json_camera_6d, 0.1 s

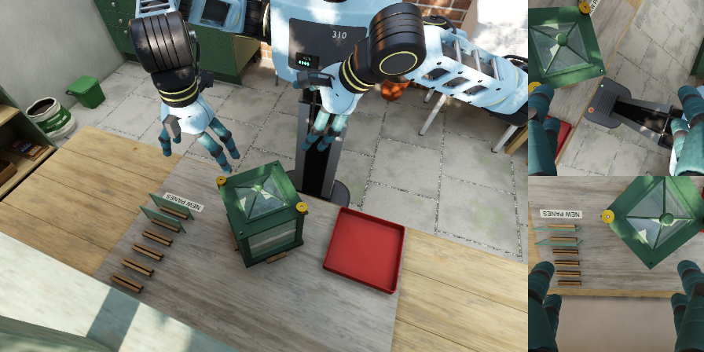R -124 -47 558, 5 59 80, 93 26 -25, 112, tips 19 -66 131, 19 66 131, -19 66 131, -19 -66 131. L 93 -124 573, -37 24 90, -10 -97 22, 112, tips 19 66 131, 19 -66 131, -19 -66 131, -19 66 131. Camera 810, -5 -59 -80
{"right": {"position": [-0.124, -0.047, 0.558], "rotation": [0.354, -0.762, 0.542, 0.934, 0.259, -0.246], "gripper": 0.112, "thumb": [0.019, -0.066, 0.131], "index": [0.019, 0.066, 0.131], "middle": [-0.019, 0.066, 0.131], "ring": [-0.019, -0.066, 0.131]}, "left": {"position": [0.093, -0.124, 0.573], "rotation": [-0.925, 0.007, -0.379, -0.096, -0.971, 0.217], "gripper": 0.112, "thumb": [0.019, 0.066, 0.131], "index": [0.019, -0.066, 0.131], "middle": [-0.019, -0.066, 0.131], "ring": [-0.019, 0.066, 0.131]}}

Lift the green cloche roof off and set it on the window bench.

{"right": {"position": [-0.124, -0.047, 0.558], "rotation": [0.354, -0.762, 0.542, 0.934, 0.259, -0.246], "gripper": 0.112, "thumb": [0.019, -0.066, 0.131], "index": [0.019, 0.066, 0.131], "middle": [-0.019, 0.066, 0.131], "ring": [-0.019, -0.066, 0.131]}, "left": {"position": [0.045, -0.104, 0.622], "rotation": [-0.953, 0.188, -0.239, -0.266, -0.895, 0.357], "gripper": 0.112, "thumb": [0.019, 0.066, 0.131], "index": [0.019, -0.066, 0.131], "middle": [-0.019, -0.066, 0.131], "ring": [-0.019, 0.066, 0.131]}}
